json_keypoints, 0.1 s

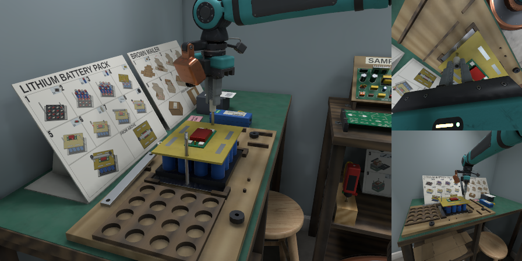R 610 -33 975, 0 0 -100, -92 40 0, 17. Camera 289 711 1217, 42 -83 -38, -90 -45 -1
{"arm": {"points": [610.4, -33.4, 1094.6, 626.9, -40.7, 974.5, 593.0, -25.8, 974.7]}}

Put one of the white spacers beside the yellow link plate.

{"arm": {"points": [610.1, -34.0, 1066.4, 624.3, -40.3, 946.4, 595.0, -27.4, 946.5]}}
